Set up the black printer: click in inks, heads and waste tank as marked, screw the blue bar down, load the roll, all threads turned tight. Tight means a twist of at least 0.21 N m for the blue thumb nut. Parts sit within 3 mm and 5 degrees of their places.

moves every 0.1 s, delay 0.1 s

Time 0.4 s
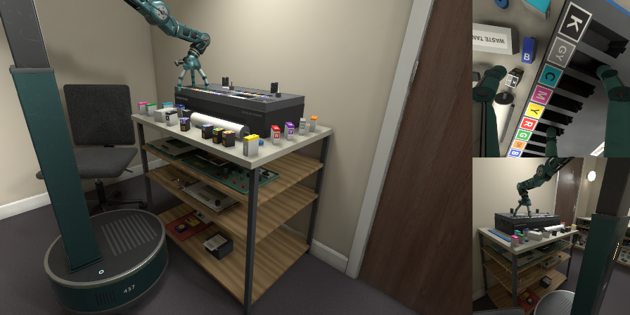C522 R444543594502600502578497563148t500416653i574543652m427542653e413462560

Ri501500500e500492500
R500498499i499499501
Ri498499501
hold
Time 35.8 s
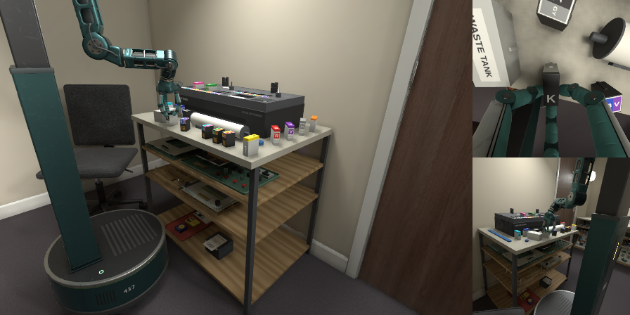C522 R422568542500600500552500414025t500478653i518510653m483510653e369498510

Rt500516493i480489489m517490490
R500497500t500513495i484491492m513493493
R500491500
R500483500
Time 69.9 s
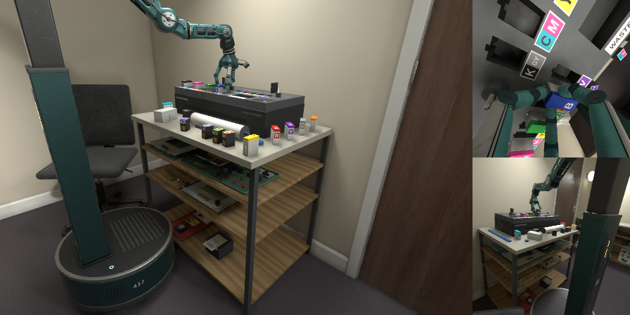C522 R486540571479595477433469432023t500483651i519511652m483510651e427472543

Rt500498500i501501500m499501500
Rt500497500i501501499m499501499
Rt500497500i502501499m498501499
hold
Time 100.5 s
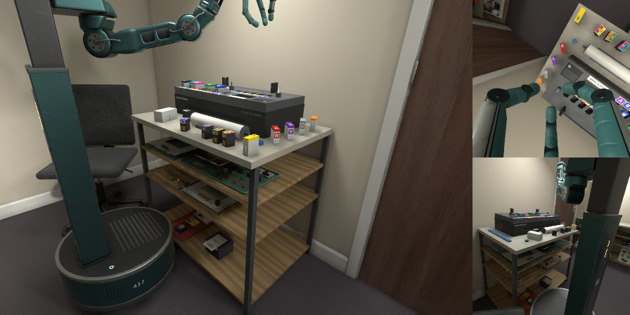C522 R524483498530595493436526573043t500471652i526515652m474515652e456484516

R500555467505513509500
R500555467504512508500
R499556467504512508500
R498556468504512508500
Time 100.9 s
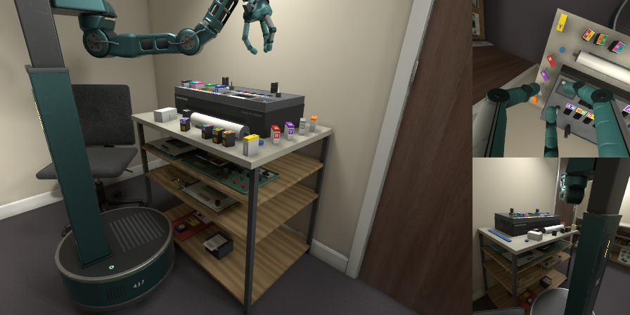C522 R524503486520598495447515583043t500471652i526515652m474515652e457496508

R498556468503511508500
R497556467503510507500
R496556468502510506500
R495555469502509506500
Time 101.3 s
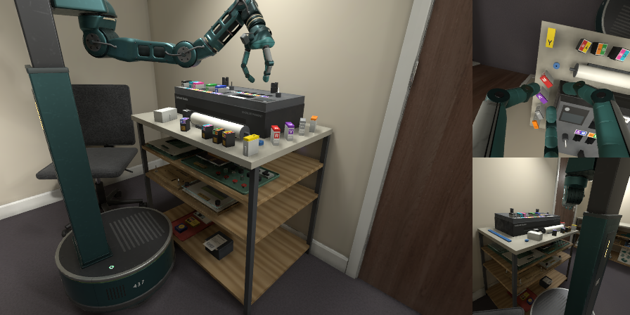C522 R522526473509600498459506591043t500471652i526515652m474515652e455506500

R494553470501508506500
R494549472501507504500
R495544476501506503500
R495538480500505502500
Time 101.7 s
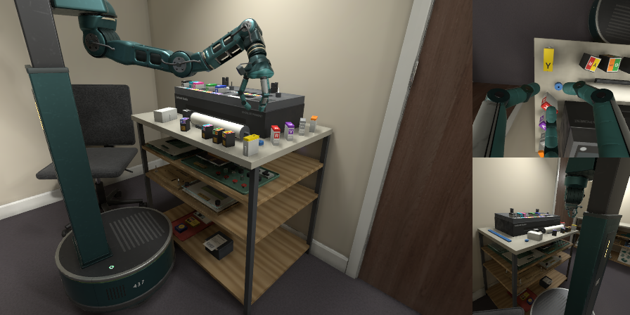C522 R519547461502600500469501595043t500471652i526515652m474515652e452513494

R496533485500504501500
R498528492
R499522497
R500512499
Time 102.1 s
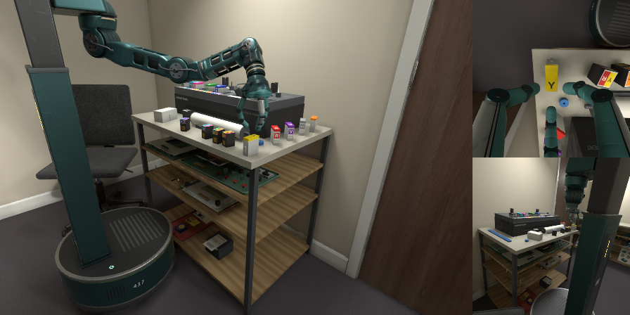C522 R517559457501600500472500596043t500471652i526515652m474515652e451518492

hold
hold
hold
hold
R499506501500501501500
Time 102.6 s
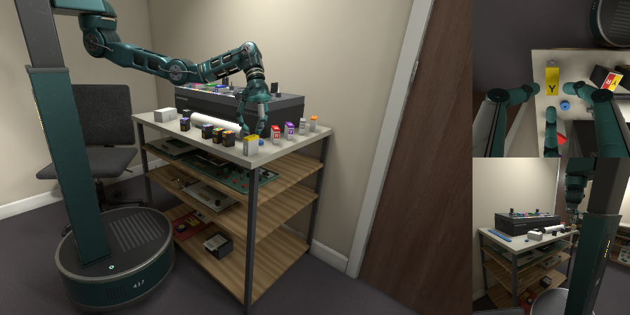C522 R517560457501600500472500596043t500471652i526515652m474515652e450518492

R498512501
R499516501
R500515500
R500511500
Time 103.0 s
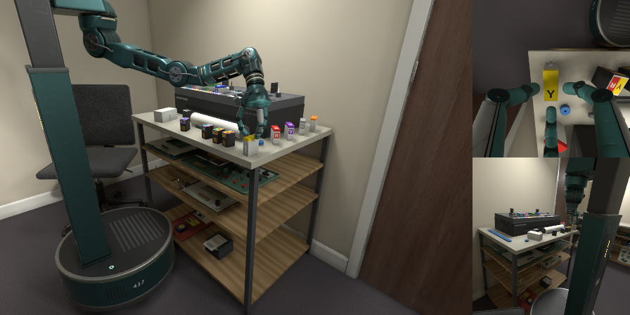C522 R517566457500600500473500596043t500471652i526515652m474515652e450520492

R500507500
hold
hold
hold
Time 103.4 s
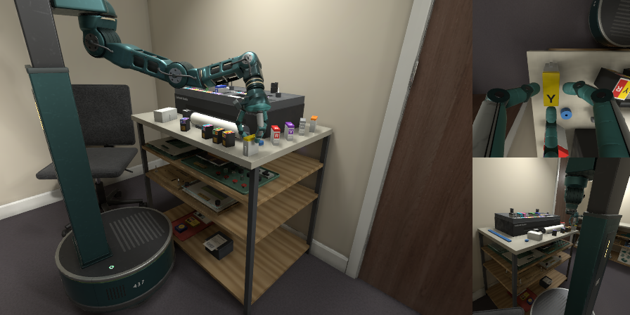C522 R517568457500600500473500596043t500471652i526515652m474515652e450521492

Rt500505500i496498500m504498500
hold
Rt500505500i496498500m504498500
Rt500505500i496498500m504497500
Rt500505500i496498500m504497500
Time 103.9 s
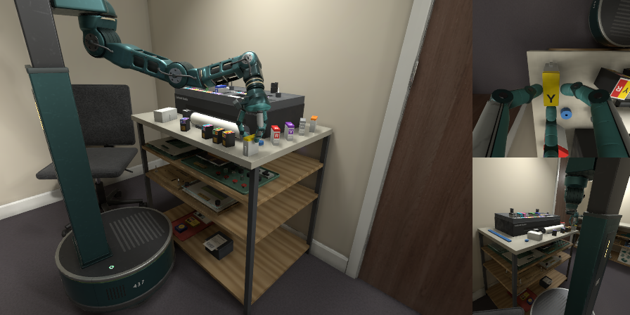C522 R517568457500600500473500596032t500477652i522512652m479512652e450521492

Rt500505500i496498500m504497500
Rt500499500i498499500m504497500
Rt500499500i500500499m504497500
Rt500504498i496497498m504498498
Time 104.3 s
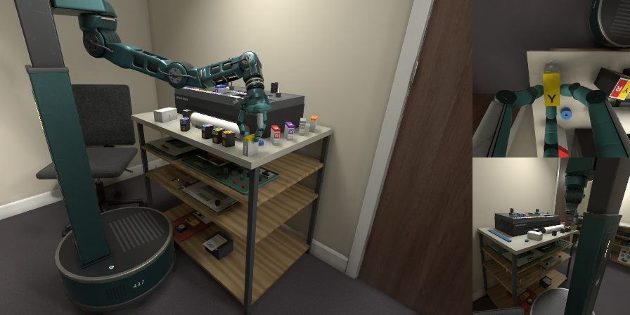C522 R517568457500600500473500596027t500478653i520512653m483510653e450521492

Rt500511496i488493494m511494494
Rt500514495i484491493m513492492
Rt500512495
R499497500
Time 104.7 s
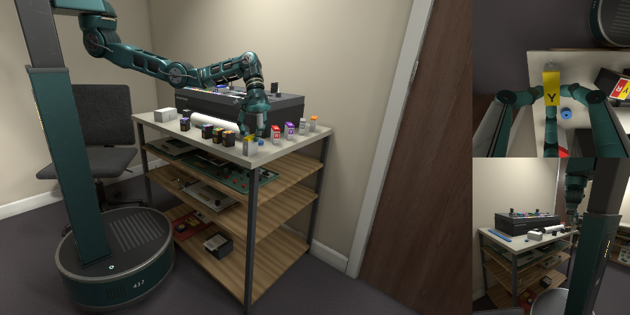C522 R517568457500600500473500596022t500481652i519511652m485509651e450521492

R499491500
R500483500m511494494
R501472500
R500474500t500512495i484491492m512493494
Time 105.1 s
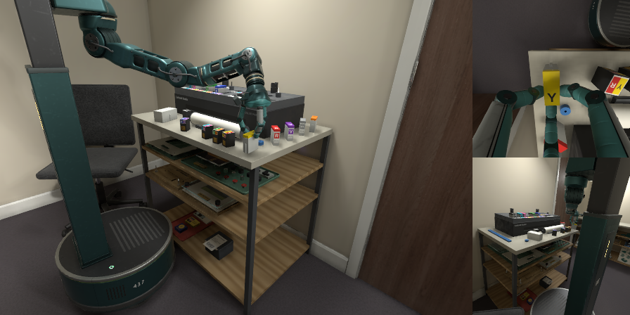C522 R517560457500600500473500596022t500481652i519511652m485509651e450519492

R500485500t500514494i482490491m514492493
Rt500515493i480489489m516491491
Rt500516492i479488488m517491491
Rm516491491
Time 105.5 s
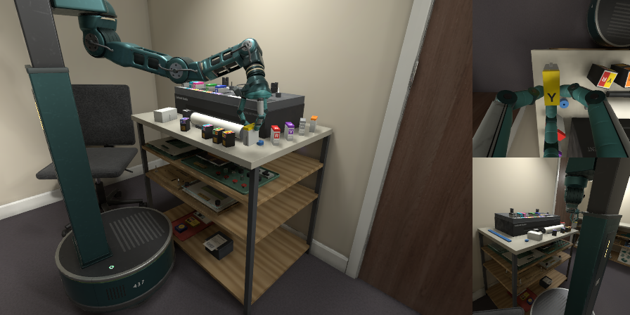C522 R517558457500600500473500596021t500481652i518511652m486508651e451517492

R500498500
R499495500e501495500
R499490501e501491500
R500485500e500485500
R500482500e501481500
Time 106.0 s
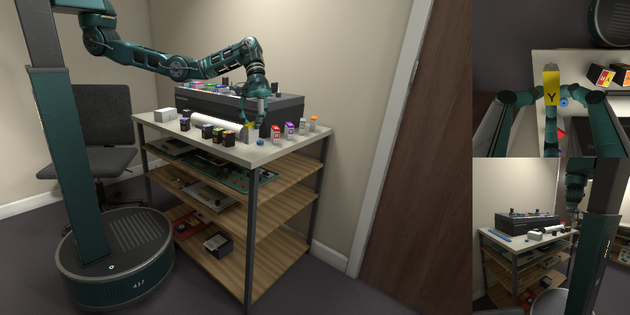C522 R517554457500600500473500596021t500481652i518511652m486508651e451513492

R500477500e501476500
R499473500e501474500
R499469500e501472500
R500471500e501473500
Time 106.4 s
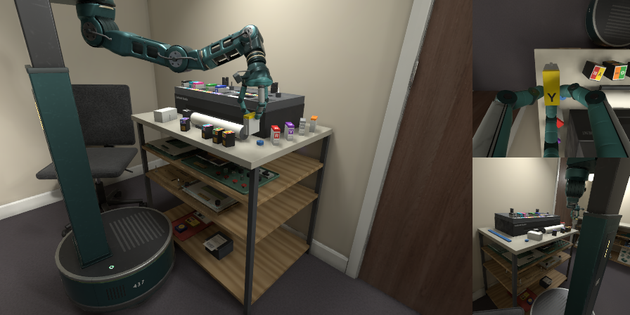C522 R517543457500600500473500596021t500481652i518511652m486508651e451503492

R500476501t500516492m515492492e501475500
R500477501e500476500
R499476500e500476500
R499476500e500476500
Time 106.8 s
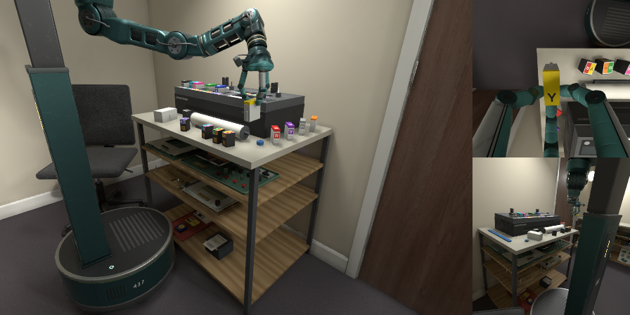C522 R517534457500600500473500596021t500481652i518511652m486508651e451493492

R499477500e500476500
R500476500e500476500
R500476500e500475500
R500475500e501475500
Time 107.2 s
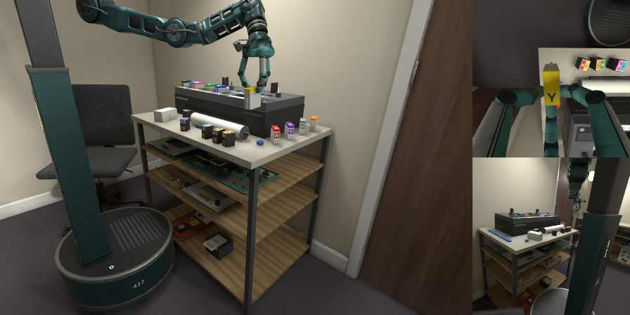C522 R517523457500600500473500596021t500481652i518511652m486508651e451483492

R500475500i479488487m515493492e501475500
R499476500m515493492e500476500
R499478501m515493492e500477500
R499477501m515493492e500476500
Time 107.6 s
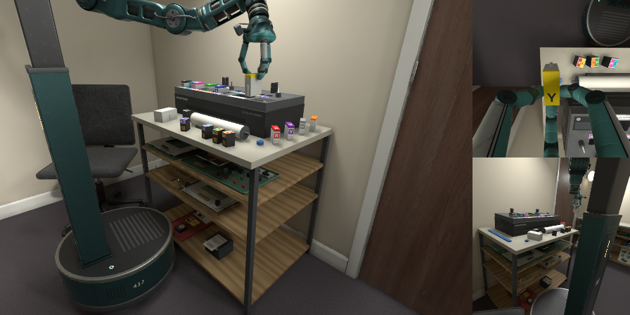C522 R517514457500600500473500596021t500481652i518510652m486508651e451473492

R500476500m515493492e500475500
R500475500m515493492e501475500
R500475500m515493493e501475500
R500476500m515493493e500476500
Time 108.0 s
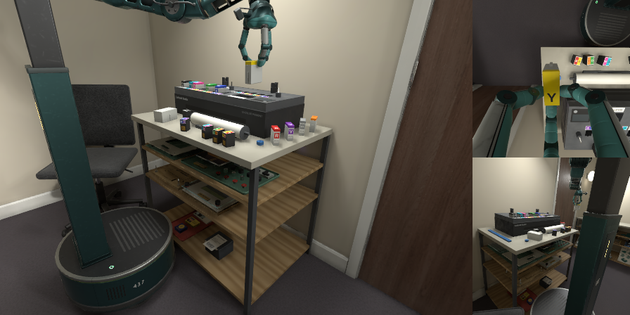C522 R517505457500600500473500596021t500481652i518510652m486508651e451463492

R499478500m515493493e500477500
R499481500m515493492e500478500
R500485500t500517492i479489488m515493492e500482500
R500490500i479489488m515493492e500489500
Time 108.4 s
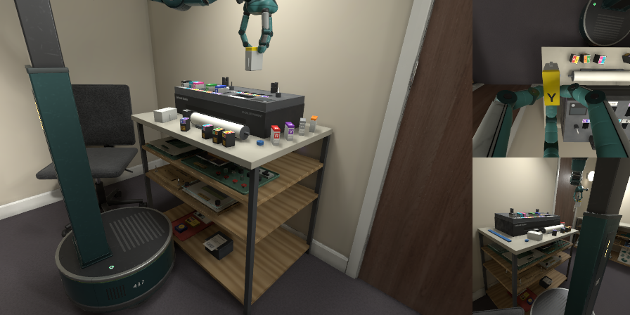C522 R517495457500600500473500596021t500481652i518510652m485508652e451454492

Ri479489488m515493492
Ri478489488m515493492
Ri478489488m515493492
Ri478489488m515493492
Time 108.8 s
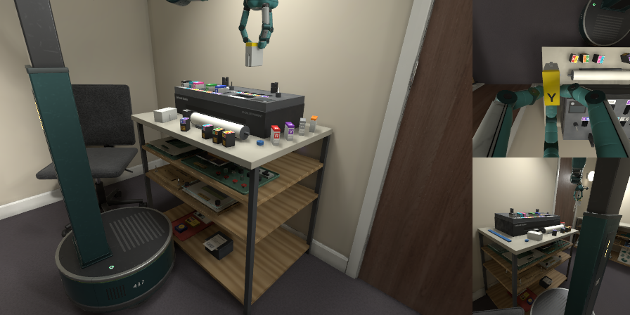C522 R517495457500600500473500596021t500481652i518510652m485508652e451454492

Ri478489487m515493492
R499499501500501500500i478489487m515494492
R499504509502506498500i478489487m515494492
R499512520506512495500i478489487m515494492
R499521532510519491500i478489487m515494492
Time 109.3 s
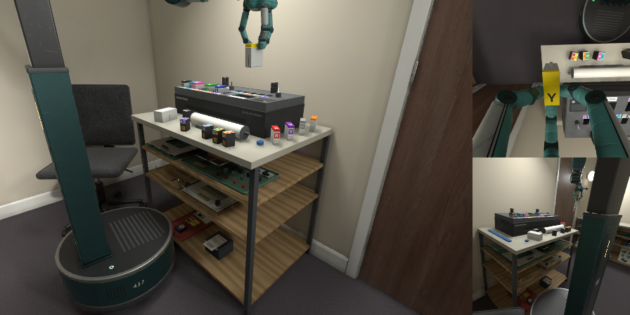C522 R517497461504600503481497598021t500481652i518510652m486508651e450456493

R499526540512524489500i478489487m515494492
R498529545515527488500i478489487m515494492
R497529547516528487500i478489487m515494492
R496529547518528487500i478489487m515494492
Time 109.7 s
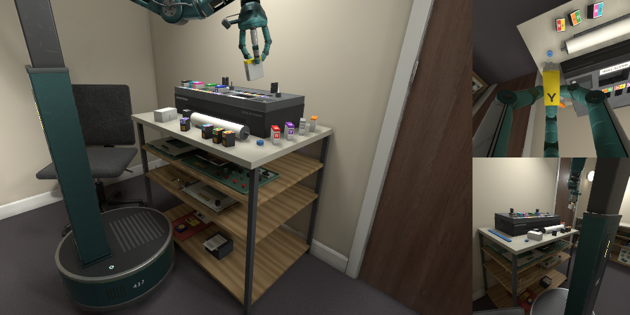C522 R518510482529594518520476595021t500481652i518510652m486508651e445472499

R496527545519528487500i478489487m515494492
R495525544521527487500i478489487m515494492
R494523543521526487500i478489487m515494492
R492520541522526488500i478489487m515494492
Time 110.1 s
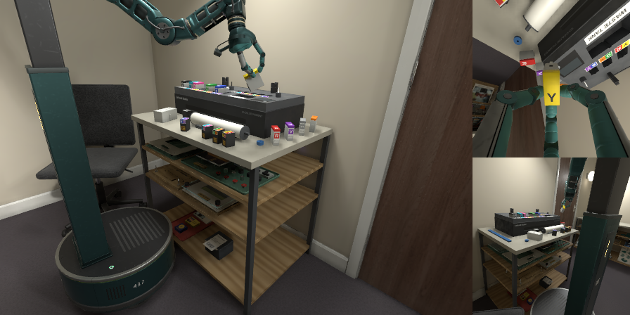C522 R517520500555579527544445571021t500481652i518510652m486508651e435489505

R490517540523526490500i478489487m515494492
R488513538523526492500i478489487m515494493
R487510537523526495500i478489487m515494493
R486508535524526498500i478489487m515494493
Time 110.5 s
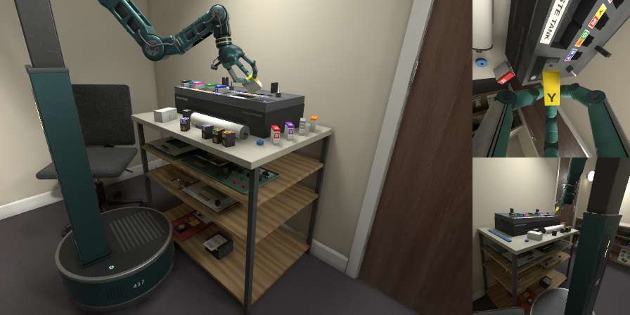C522 R514524515572565526555424535021t500481652i518510652m485508652e422501511

R485506534524526501500i478489487m515494492
R483503533523525504500i478489487m515494492
R482501533522524506500i478489487m515494492
R480499532522524508500i478489487m515495493
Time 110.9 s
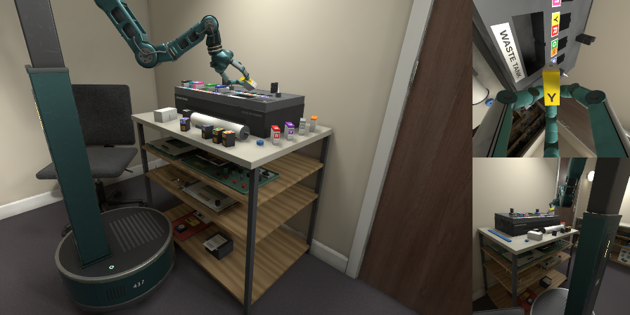C522 R507526529578560518562422488021t500481652i518510652m486508652e414506515

R479497532522523509500i478489487m515495493
R478496532521522511500i478489487m515495493
R476495533520522513500t500517491i478489487m515495493
R474493533519521515500i478489487m515495493
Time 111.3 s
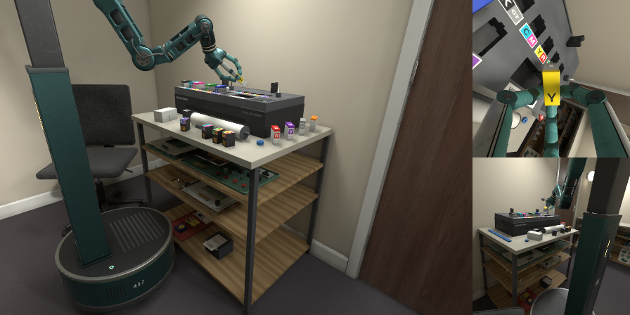C522 R498525543574566512561442446021t500481652i518510652m485508652e409508519

R473492533518519516500i478489487m515495493
R471490534517518518500i478489487m515495493
R468490535516517520500i478489487m515495493
R465489537514516522500i478489487m515495493
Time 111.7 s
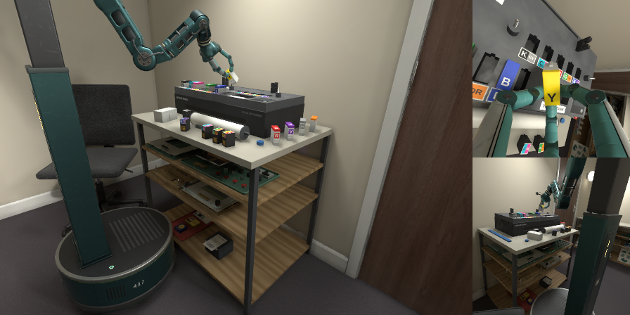C522 R486521557559580512553473420021t500481652i518510652m485508652e409508524

R462491538512515523500i478489487m515495493
R458492540510514525500i478489487m515495493
R455495541508513527500i478489487m515495493
R456497539505512526500i478489487m515495493
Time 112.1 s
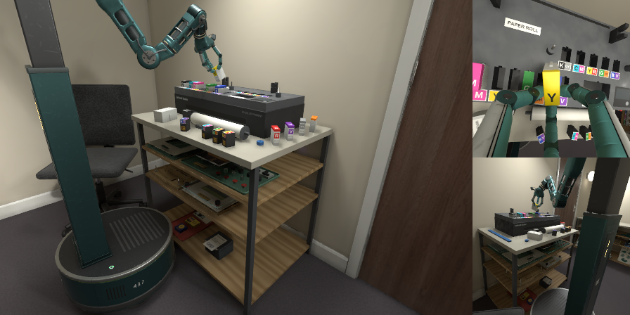C522 R469518575532593516540502408021t500481652i518510652m485508652e410507530

R459501535503511524500i478489487m515495493
R467509527501509519500i478489487m515495493
R476518520501506514500i478489487m515495493
R487523510500503508500i477489487m515495493
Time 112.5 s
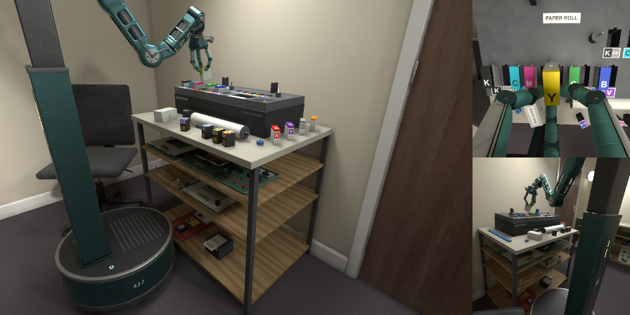C522 R455522587507598517525514404021t500481652i518510652m485508652e408506535

R495522503i477489487m515495493
R499515500500501501500i477489487m515496493
Ri477489487m515496493
Ri477489487m515496493
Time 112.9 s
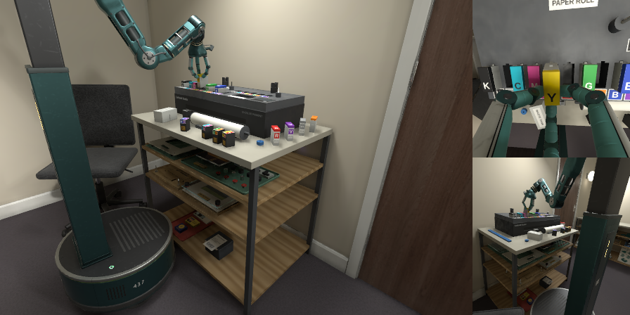C522 R453529588504599516523515404021t500481652i518510652m485508652e406508534

Ri477489487m515496493
R500500499i477489487m515496493
R500502499500499500500i477489486m515496493
R500503499499499501500i477489486m515496493
R500504499498499502500i477490487m515496494
